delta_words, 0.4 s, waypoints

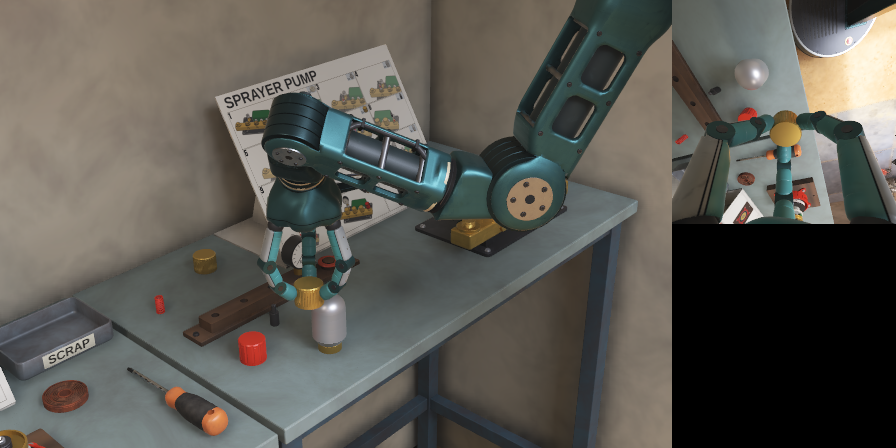R -53 560 989, 0 100 0, -2 0 -100, 32, tips 0 -22 152, 22 13 152, -22 13 152. Base. Camera 707, -1 44 90, 100 3 0

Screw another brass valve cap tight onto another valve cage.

R right 93 up 5 away 120 ccw 11 close 15t500514494i482492492m518493492 B500500500
